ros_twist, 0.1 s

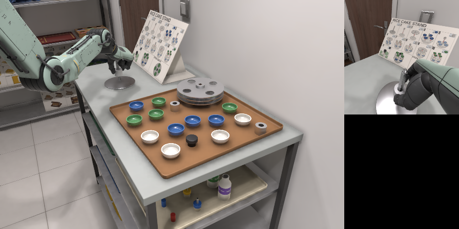R 678 354 74, 5 43 -90, 100 -9 2, 17, tips 20 30 149, 20 80 150, 8 54 76, -14 51 68. Base. Camera -34 -709 562, 61 61 -51, 69 -72 -3

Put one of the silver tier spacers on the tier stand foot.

twist: {linear: {x: 0.000, y: 0.000, z: -0.083}, angular: {x: 0.00, y: 0.00, z: 0.00}}
gripper: {position: 0.002}
thumb: {thumb_x: 0.000, thumb_y: 0.000, thumb_z: 0.000}
index: {index_x: 0.000, index_y: 0.000, index_z: 0.000}
middle: {middle_x: 0.000, middle_y: 0.000, middle_z: 0.000}
ring: {ring_x: 0.000, ring_y: 0.000, ring_z: 0.000}
cmd_vel: {linear: {x: 0.000, y: 0.000}, angular: {z: 0.00}}
